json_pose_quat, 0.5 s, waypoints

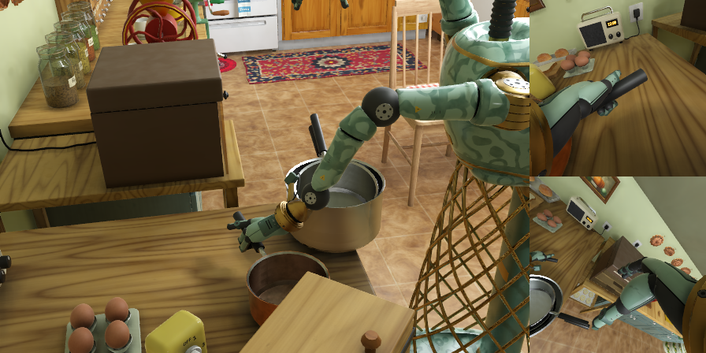R 414 -37 486, 0 0 -100, 100 0 0, 81, tips 13 -10 103, 18 89 104, 3 90 105. L 558 192 36, 26 -43 -86, -85 -53 1, 0, tips 55 -80 67, 18 -38 66, 4 -41 64. Camera 432 1147 770, 8 -86 -51, -100 -7 -4
{"right": {"position": [0.414, -0.037, 0.486], "rotation": [0.000, 0.707, 0.707, -0.002], "gripper": 0.081, "thumb": [0.013, -0.010, 0.103], "index": [0.018, 0.089, 0.104], "middle": [0.003, 0.090, 0.105]}, "left": {"position": [0.558, 0.192, 0.036], "rotation": [0.131, 0.846, -0.466, 0.226], "gripper": 0.000, "thumb": [0.055, -0.080, 0.067], "index": [0.018, -0.038, 0.066], "middle": [0.004, -0.041, 0.064]}}

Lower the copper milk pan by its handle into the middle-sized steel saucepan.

{"right": {"position": [0.415, -0.037, 0.486]}, "left": {"position": [0.556, 0.196, 0.049], "rotation": [0.106, 0.844, -0.463, 0.249], "thumb": [0.054, -0.080, 0.067], "index": [0.018, -0.038, 0.063], "middle": [0.004, -0.041, 0.061]}}
